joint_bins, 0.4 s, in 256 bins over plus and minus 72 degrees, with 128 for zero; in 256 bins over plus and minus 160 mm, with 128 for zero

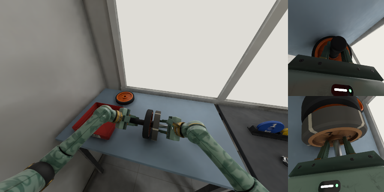R joints 30 25 -41 108 63 -64 -38, 495 -19 86, 44 68 -59, 83 -6 55, 43. L joints 25 31 -24 105 83 -74 -58, 508 130 78, 39 -66 -64, 83 -5 56, 32. Torso joints 344. Base. Head 10 38. Camera 149 16 572, 77 14 -62, 17 -98 0

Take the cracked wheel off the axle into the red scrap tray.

124 147 136 132 150 132 112 77 128 128 128 128 128 128 128 50 128 128 128 128 128 128
